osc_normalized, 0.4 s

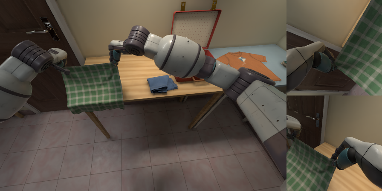R 760 99 177, 6 37 -93, 95 27 17, 0, tips 20 51 153, 31 64 155, 4 57 153. L 756 392 163, 22 44 -87, -97 16 -17, 0, tips 20 -53 153, 32 -65 156, 6 -58 152. Base. Head -6 54. Camera 210 -8 599, 59 -6 -81, -10 -99 0

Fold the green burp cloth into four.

[0.087, 0.001, 0.028, 0.000, 0.000, 0.000, 1.00, 0.000, 0.000, 0.000, 0.000, 0.000, 0.000, 0.000, 0.000, 0.000, 0.084, 0.002, 0.029, 0.000, 0.000, 0.000, 1.00, 0.000, 0.000, 0.000, 0.000, 0.000, 0.000, 0.000, 0.000, 0.000, 0.000, 0.000, 0.000, 0.000, 0.000]
